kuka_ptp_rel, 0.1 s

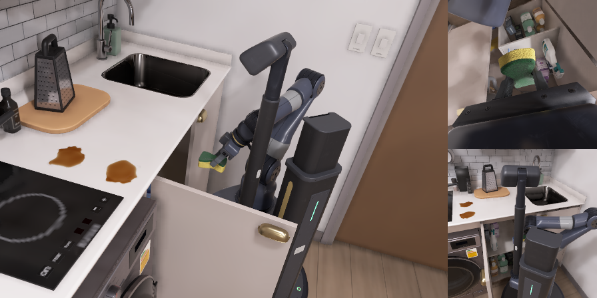R joints -110 -30 126 -30 73 70, 102 198 353, 37 37 -85, -71 70 0, 40. Torso joints 249. Camera -806 841 1123, 68 -50 -54, -51 -85 15

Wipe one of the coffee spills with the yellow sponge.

PTP_REL {A1 -0.05, A2 0.11, A3 -0.08, A4 -0.02, A5 -0.01, A6 0.07}
GRIP(37.2)
SET_torso({t1 8.1})
